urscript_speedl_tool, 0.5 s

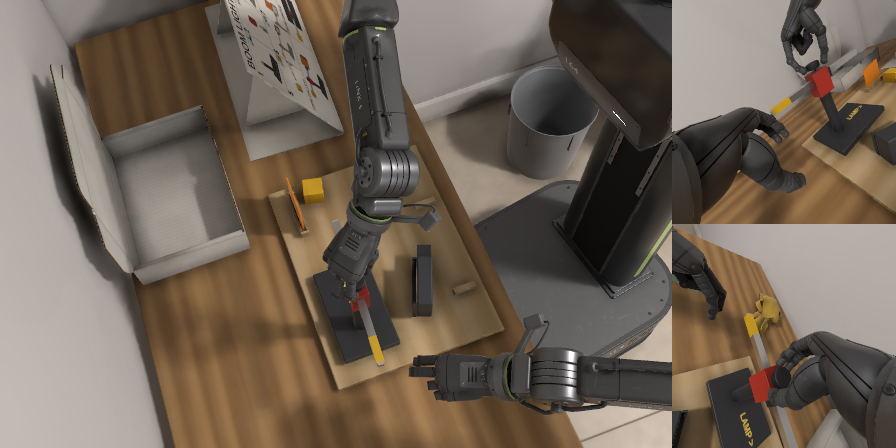R -44 1078 459, 1 100 3, -60 3 -80, 29, tips 12 19 104, 20 60 105, 5 60 105, -8 35 48, -18 35 43. L 70 1140 340, -30 92 24, 95 31 1, 52, tips 13 -7 104, 20 -71 105, 5 -72 105, -9 -34 55, -18 -33 50. Base. Camera 1289, -6 89 46, 100 7 0

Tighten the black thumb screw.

speedl(in_tool([-0.002, 0.001, -0.001, 0.01, -0.02, -1.99]), a=5) # right
rq_move(189) # right
set_thumb([0.002, 0.009, 0.000]) # right
set_index([0.000, -0.006, 0.000]) # right
set_middle([0.000, -0.011, 0.001]) # right
set_ring([0.000, -0.002, 0.011]) # right
set_little([0.002, -0.003, 0.011]) # right
speedl(in_tool([0.000, 0.000, 0.000, 0.00, 0.00, 0.00]), a=5) # left
rq_move(92) # left
set_thumb([0.000, 0.000, 0.000]) # left
set_index([0.000, 0.000, 0.000]) # left
set_middle([0.000, 0.000, 0.000]) # left
set_ring([0.000, 0.000, 0.000]) # left
set_little([0.000, 0.000, 0.000]) # left
set_base([0.000, 0.000, 0.000])
